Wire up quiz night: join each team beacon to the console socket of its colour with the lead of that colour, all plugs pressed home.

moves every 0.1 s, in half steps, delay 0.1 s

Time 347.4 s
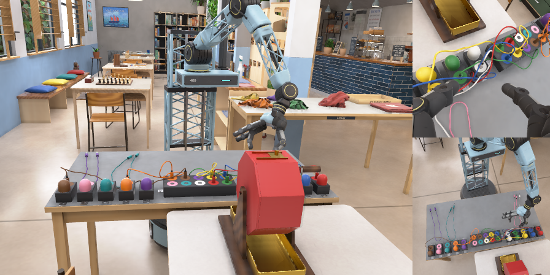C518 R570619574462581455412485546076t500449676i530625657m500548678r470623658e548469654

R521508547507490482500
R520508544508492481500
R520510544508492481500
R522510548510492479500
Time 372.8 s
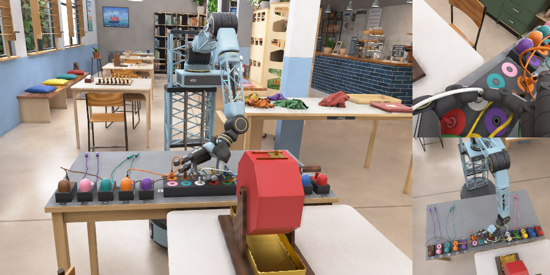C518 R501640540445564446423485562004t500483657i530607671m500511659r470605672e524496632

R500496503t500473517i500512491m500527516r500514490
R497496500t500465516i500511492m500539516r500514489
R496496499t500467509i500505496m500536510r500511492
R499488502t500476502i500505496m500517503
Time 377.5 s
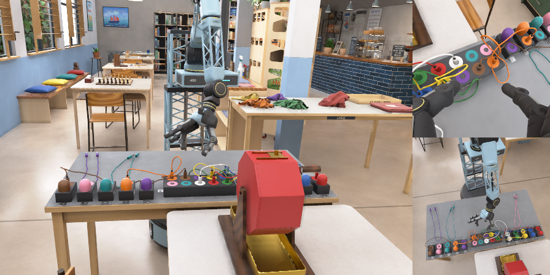C518 R494620569471582450408492539075t500450675i530625657m500548678r470624657e505458649

R426508528507488485500
R427506527506488487500
R421508527506488487500e391494520
R413510531506486487500e391498522
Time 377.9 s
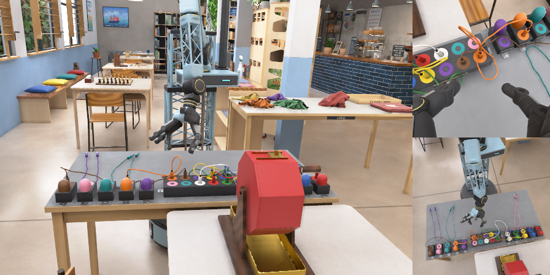C518 R477622576485587453405500530075t500450675i530625657m500548678r470624657e478455652

R412510532506486487500e387500527
R417508532506488490500e382504533
R426508528505490491500e388510535
R438506523504490493500e409510532
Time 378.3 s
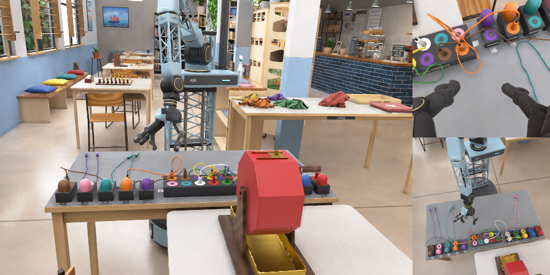C518 R460624583495589455402506521075t500450675i530625657m500548678r470625657e456456659

R442506521502490494500
R427508527505490494500
R402510534507488495500
R390512540508486497500
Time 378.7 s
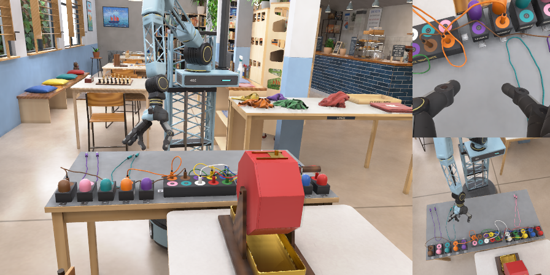C518 R448625588501591458402508515075t500450675i530625657m500548678r470624657e444457664

R388512541511486499500
R391512541513488500500
R399510537513490503500
R420508532512492505500
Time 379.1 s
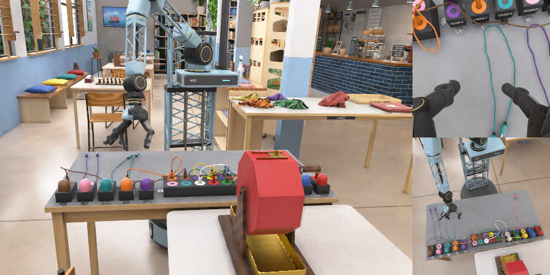C518 R424628598505594466400508506075t500450675i530625657m500548678r470625657e427460674

R439506522510494506500
R442506521510494506500
R425508525513492509500
R406510533518488510500
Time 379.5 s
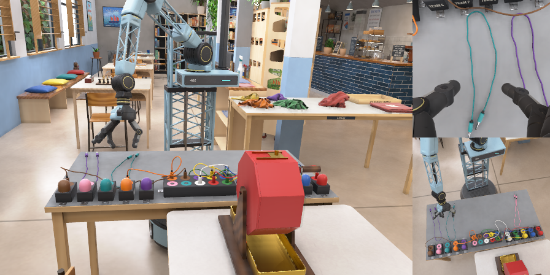C518 R410629603503596474400503501075t500450675i530625657m500548678r470625657e427461674

R398510536524486512500
R392510539528486513500
R391510538532484515500
R393512535535484514500e516544453
